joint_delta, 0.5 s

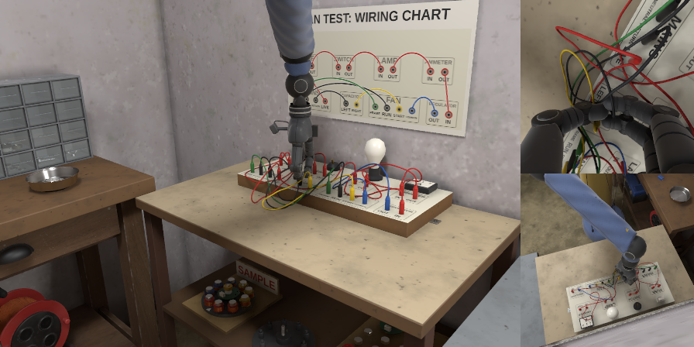R joints 82 24 -110 59 -66 5 108, 943 -246 66, 1 0 -100, 94 34 1, 0, tips 0 -10 158, 15 4 156, -15 2 158. Torso joints 919. Base. Camera -93 -909 496, 75 58 -32, 60 -80 -4

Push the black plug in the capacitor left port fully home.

R497497500491502501497500t500507496i500500501m500496498 B500500500
